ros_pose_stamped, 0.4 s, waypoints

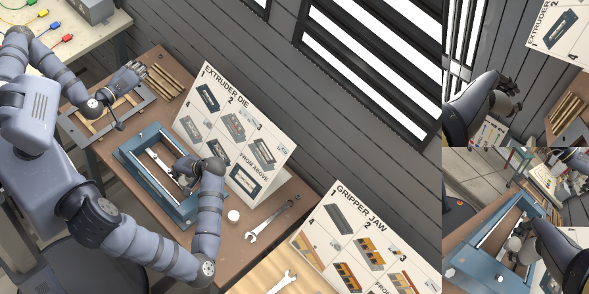R 428 -112 919, -1 -1 -100, -16 99 -1, 31, tips 14 24 124, 24 70 125, 6 70 125, -10 40 61, -21 39 56. L 520 235 1051, 71 41 -58, -69 26 -67, 20, tips 15 -29 124, 21 -64 125, 4 -64 125, -12 -65 121, -28 -66 109. Base. Camera -118 -780 2677, 36 34 -87, 76 -65 6
right_pose: {position: {x: 0.4284, y: -0.1116, z: 0.9189}, orientation: {x: 0.081, y: -0.997, z: 0.007, w: 0.005}}
right_gripper: {position: 0.0309}
right_thumb: {thumb_x: 0.0137, thumb_y: 0.0241, thumb_z: 0.1238}
right_index: {index_x: 0.0236, index_y: 0.0698, index_z: 0.1251}
right_middle: {middle_x: 0.0065, middle_y: 0.0701, middle_z: 0.1249}
right_ring: {ring_x: -0.0096, ring_y: 0.0401, ring_z: 0.0613}
right_little: {little_x: -0.0206, little_y: 0.0390, little_z: 0.0556}
left_pose: {position: {x: 0.5199, y: 0.2348, z: 1.0514}, orientation: {x: -0.598, y: 0.656, z: -0.100, w: 0.450}}
left_gripper: {position: 0.0201}
left_thumb: {thumb_x: 0.0150, thumb_y: -0.0291, thumb_z: 0.1243}
left_index: {index_x: 0.0208, index_y: -0.0643, index_z: 0.1253}
left_middle: {middle_x: 0.0038, middle_y: -0.0642, middle_z: 0.1250}
left_ring: {ring_x: -0.0123, ring_y: -0.0649, ring_z: 0.1213}
left_little: {little_x: -0.0281, little_y: -0.0664, little_z: 0.1094}
base: {forward: 0.0000, left: 0.0000, turn_left: 0.000}

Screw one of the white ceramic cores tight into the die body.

right_pose: {position: {x: 0.4279, y: -0.1104, z: 0.9198}, orientation: {x: -0.357, y: -0.934, z: 0.003, w: 0.001}}
right_gripper: {position: 0.0160}
right_thumb: {thumb_x: 0.0165, thumb_y: 0.0377, thumb_z: 0.1205}
right_index: {index_x: 0.0226, index_y: 0.0610, index_z: 0.1234}
right_middle: {middle_x: 0.0063, middle_y: 0.0620, middle_z: 0.1229}
right_ring: {ring_x: -0.0096, ring_y: 0.0401, ring_z: 0.0584}
right_little: {little_x: -0.0205, little_y: 0.0390, little_z: 0.0531}
left_pose: {position: {x: 0.5196, y: 0.2353, z: 1.0514}, orientation: {x: -0.598, y: 0.655, z: -0.100, w: 0.450}}
left_gripper: {position: 0.0198}
left_thumb: {thumb_x: 0.0151, thumb_y: -0.0291, thumb_z: 0.1243}
left_ring: {ring_x: -0.0124, ring_y: -0.0645, ring_z: 0.1214}
left_little: {little_x: -0.0280, little_y: -0.0665, little_z: 0.1094}
base: {forward: 0.0000, left: -0.0001, turn_left: -0.001}
